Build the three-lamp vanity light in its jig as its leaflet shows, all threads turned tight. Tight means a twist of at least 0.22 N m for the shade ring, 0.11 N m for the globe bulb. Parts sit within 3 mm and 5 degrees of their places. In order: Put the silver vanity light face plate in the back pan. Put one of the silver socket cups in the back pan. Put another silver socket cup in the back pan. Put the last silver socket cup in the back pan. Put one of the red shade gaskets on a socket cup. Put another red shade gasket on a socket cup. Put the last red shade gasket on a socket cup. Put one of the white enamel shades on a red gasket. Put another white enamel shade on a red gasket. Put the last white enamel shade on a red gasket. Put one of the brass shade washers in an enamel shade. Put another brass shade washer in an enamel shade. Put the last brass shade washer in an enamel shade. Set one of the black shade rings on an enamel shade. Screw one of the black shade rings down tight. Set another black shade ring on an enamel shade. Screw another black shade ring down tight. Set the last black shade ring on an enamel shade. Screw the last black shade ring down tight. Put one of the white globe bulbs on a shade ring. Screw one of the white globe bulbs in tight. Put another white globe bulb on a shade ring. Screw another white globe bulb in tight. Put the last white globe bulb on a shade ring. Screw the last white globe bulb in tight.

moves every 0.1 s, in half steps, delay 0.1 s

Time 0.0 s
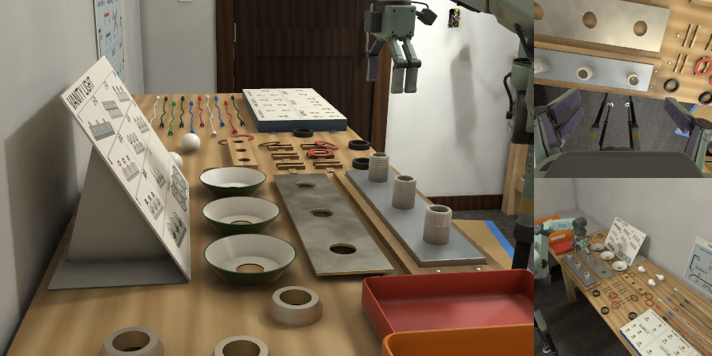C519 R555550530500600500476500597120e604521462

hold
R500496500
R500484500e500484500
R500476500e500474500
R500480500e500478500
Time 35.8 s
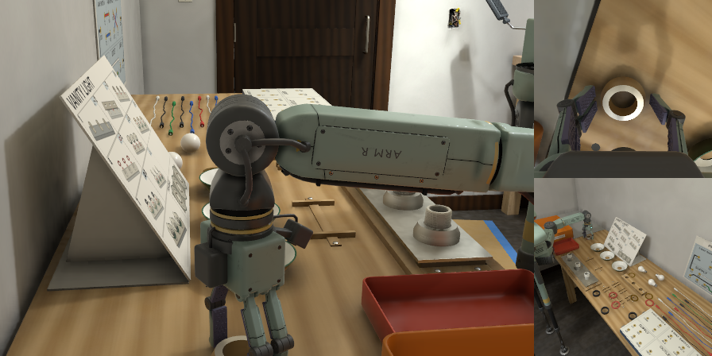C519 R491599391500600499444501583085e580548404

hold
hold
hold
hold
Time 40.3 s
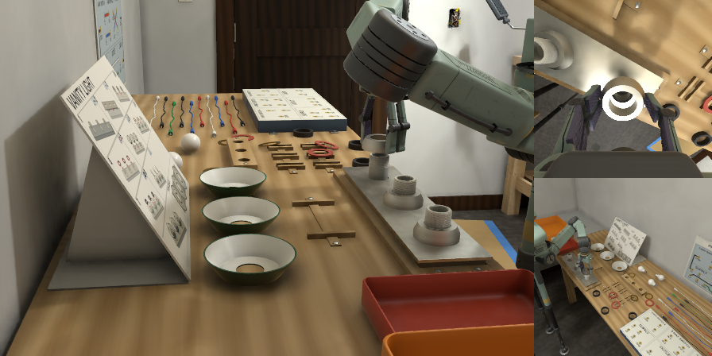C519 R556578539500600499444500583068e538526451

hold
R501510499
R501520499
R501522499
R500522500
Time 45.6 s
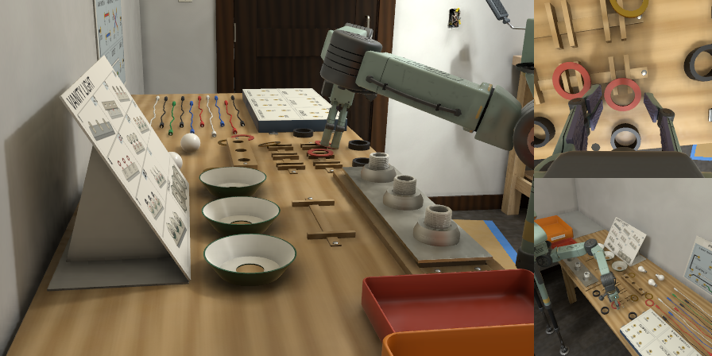C519 R540597619478598499502502600068e538538530

R497506500
hold
hold
R501500501499498501490
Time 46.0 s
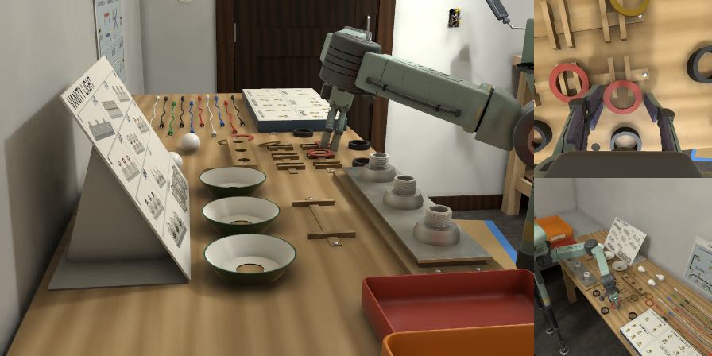C519 R540598619478598499502502600068e538538530

hold
R500500500500500500500
hold
R500498500500500500496
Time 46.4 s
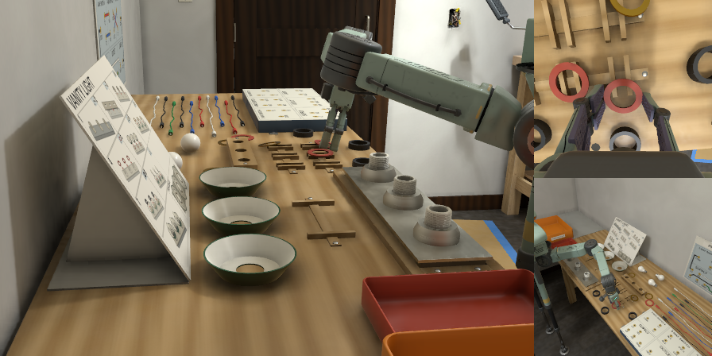C519 R540598619478597498501502600060e538538531

R500490500
R500484500
R500486500
hold
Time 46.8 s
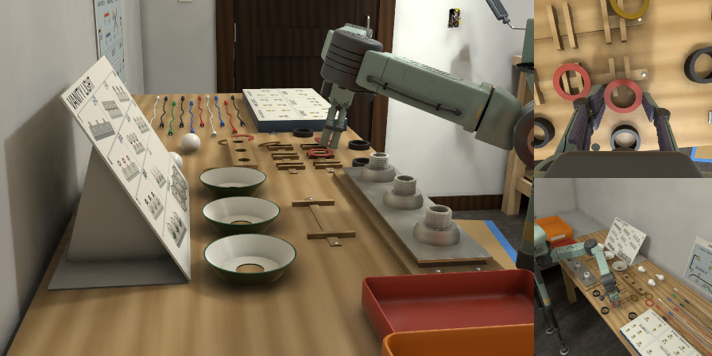C519 R540596619478597498501502600059e538538531

hold
hold
R500468494
R504440484
R514438444500496494500
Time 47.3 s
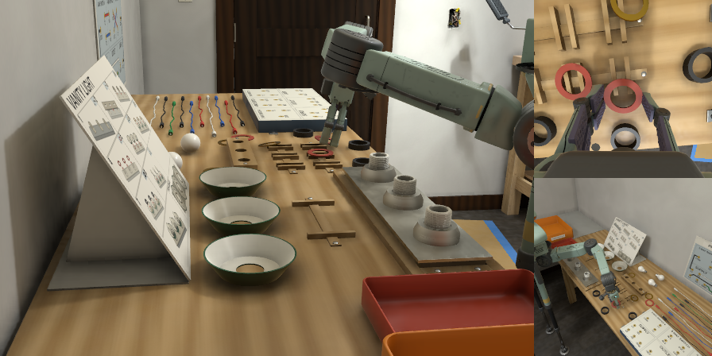C519 R540594618477597498501502600059e538536530

R522458402501490490500
R524466379501488487500
R527468376500488486500
R529470376497488486500
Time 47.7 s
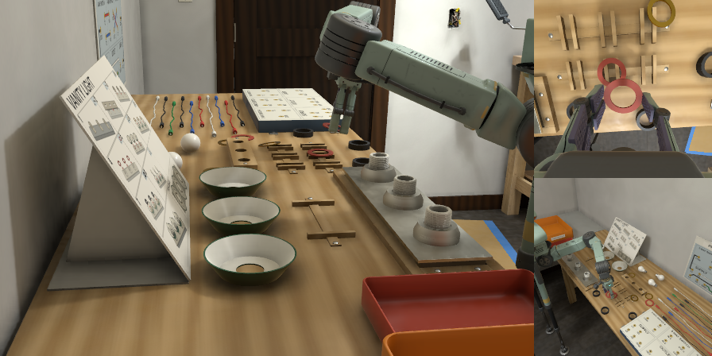C519 R544583601482598499496500600059e533529514

R529470373497488486500
R528472375497488486500
R528472375498488487500e496504386
R527478379498488487500
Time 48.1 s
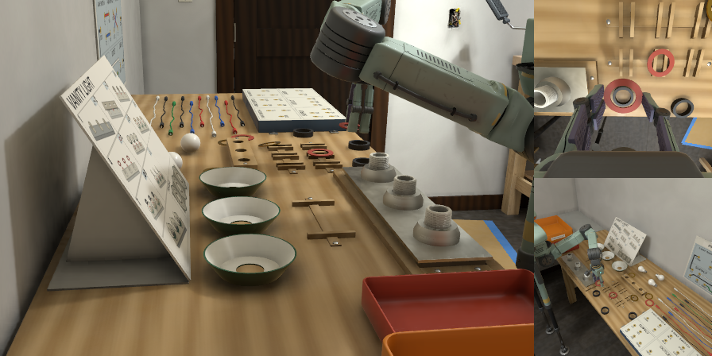C519 R550576575491600498487501599059e530527490

R525484386498488487500
R523496398498490487500
R520504412498492490500
R514516433500494492500
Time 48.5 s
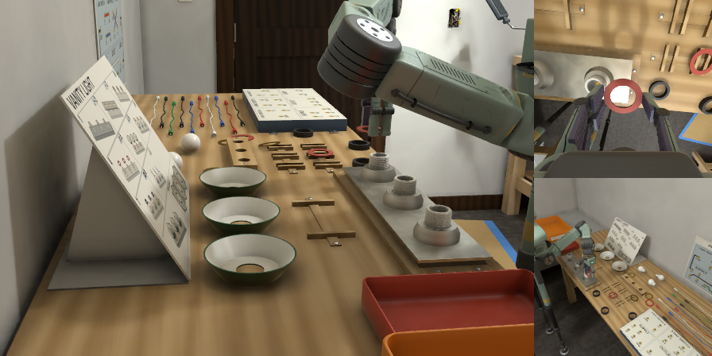C519 R555573551499600498480502598059e532530467

R507522452500494494500
R501524470
R497520486
R498514496
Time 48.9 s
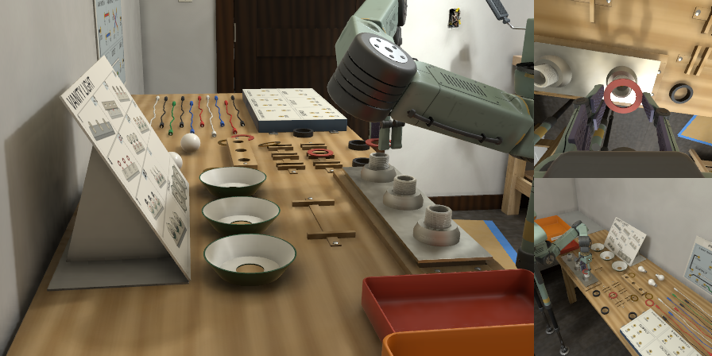C519 R557577540503600498476503597059e534535455

R499508499
hold
hold
hold
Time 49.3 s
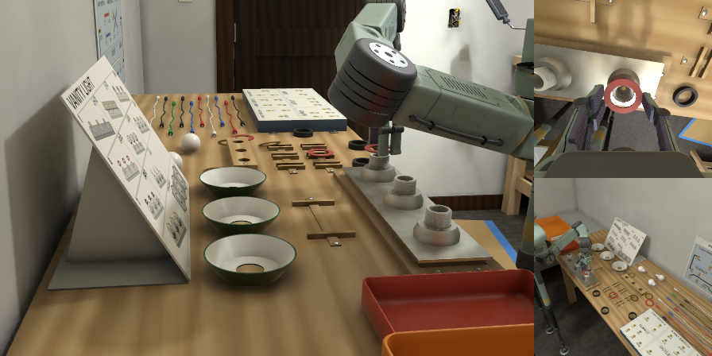C519 R556579539503600498476503597059e534536454

R500508500
R500518500
R500522500
R499520499
R499524499
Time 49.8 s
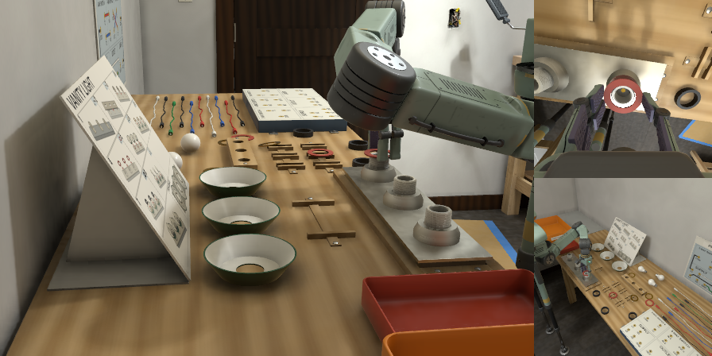C519 R556582539503600498476503597059e533537454

R500528500
R500522500
R500512500
R500506500
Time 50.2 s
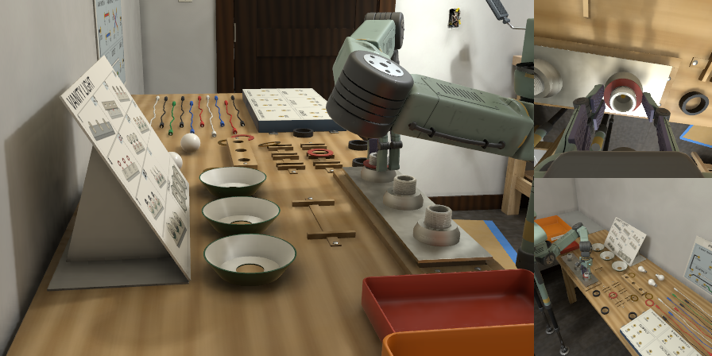C519 R556587539503600498476503597059e533540454

hold
hold
hold
R500500500500500500510
R500500500500500500507
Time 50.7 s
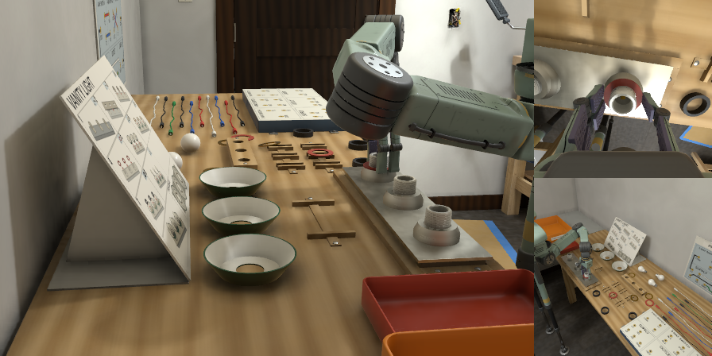C519 R556588539503600498476503597059e533540454

hold
hold
hold
hold
R500472500
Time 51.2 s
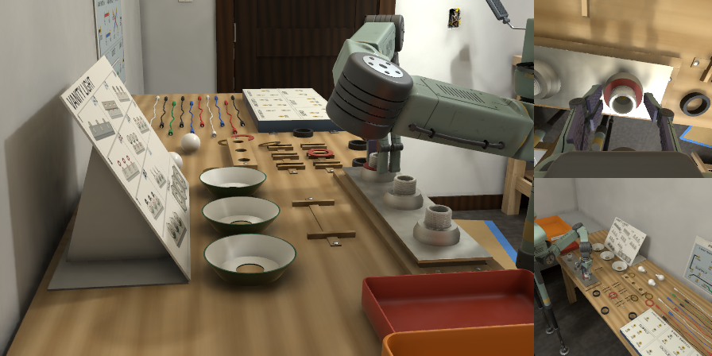C519 R556588539503600498476503597067e533540454

R500448500
R500440500
R500450500
R500470500
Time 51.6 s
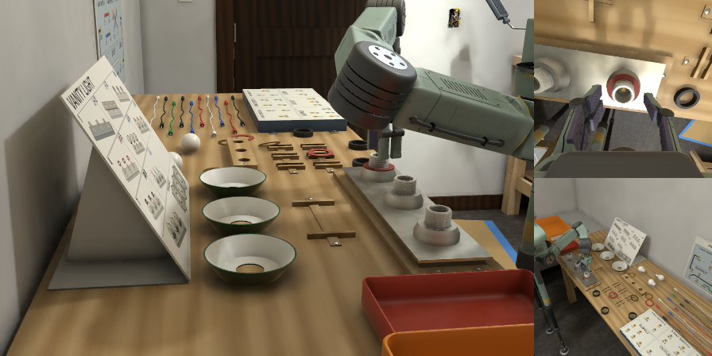C519 R556579539503600498476503597067e534536454

R500490500
hold
hold
B499498500
B497494500
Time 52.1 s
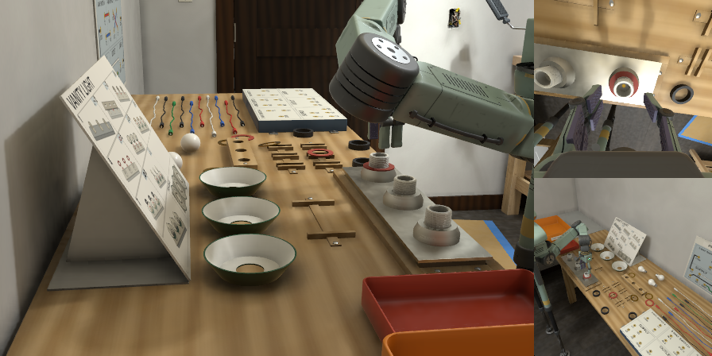C519 R556575539503600498476503597067e534534454

B494488500
B491482500
B488475500
B485470500
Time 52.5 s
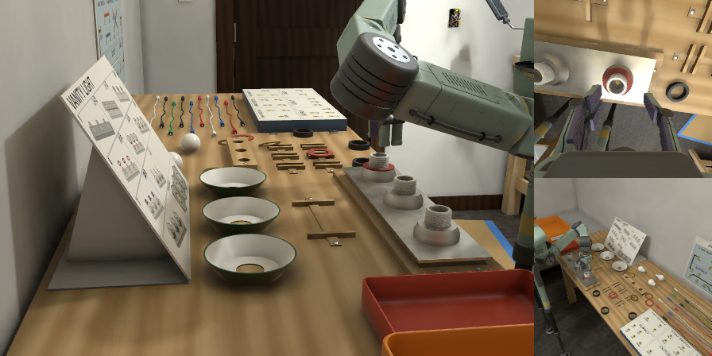C519 R557575544503600498476503597067e535534459

B483466500
B481463499
B480461499
B479459500
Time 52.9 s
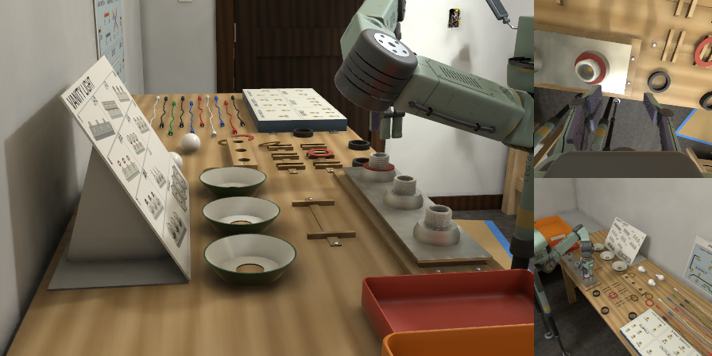C519 R561575559503600498476503597067e539534475

B480458500
B480458500
B480460500
B481463500
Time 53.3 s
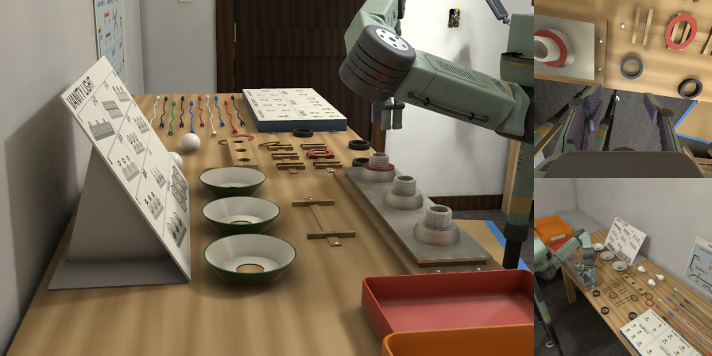C519 R565575579503600498476503597067e543534494

B483466500
B485471499
B488475500
B490481500
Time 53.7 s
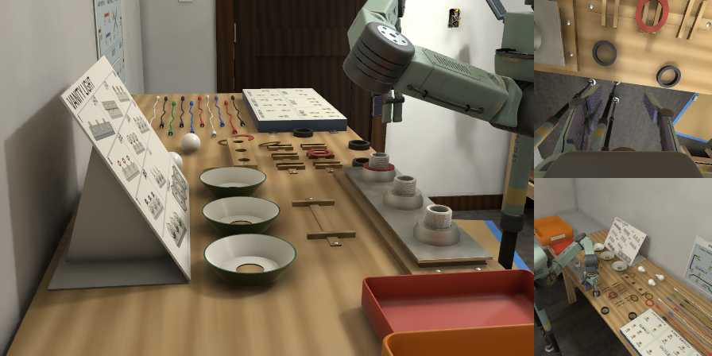C519 R569575595503600498476503597067e547534511

B493487500
B497493500
hold
hold
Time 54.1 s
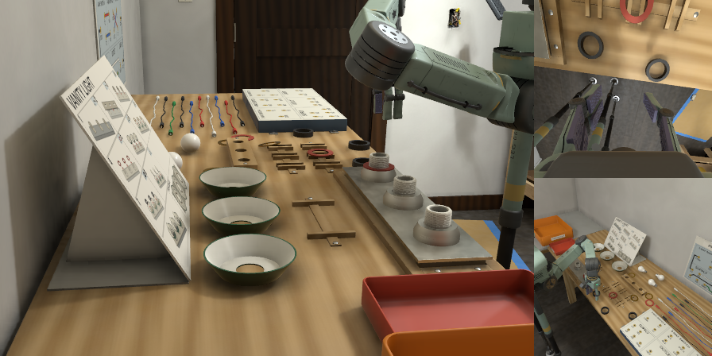C519 R571575602503600498476503597067e548534517

hold
hold
hold
R496502499500498500500
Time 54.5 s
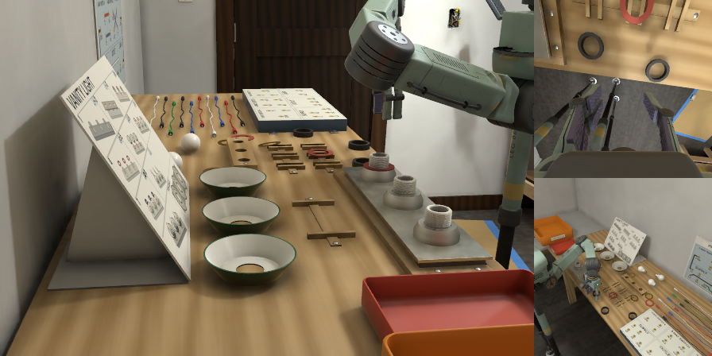C519 R570575602503600498476503597067e548534517

R473506496500490500500
R446512496501482501500
R419520492502472504500
R402524490502466504500
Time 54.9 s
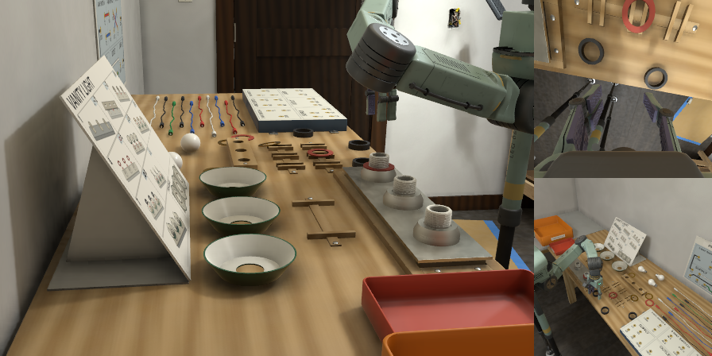C519 R565576601503600498469502595067e549535515

R402522490502466504500
R409520491502470504500
R423520491500474506500
R435520493502476504500
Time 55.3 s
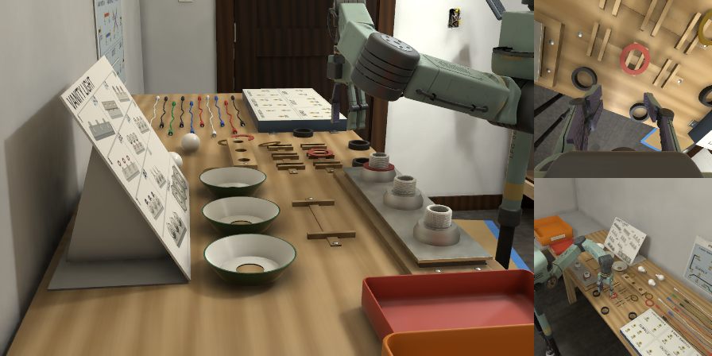C519 R545581599501600500448501585067e550538511

R455524495502484504500
R472530498500490503500
R486526500
R496516502
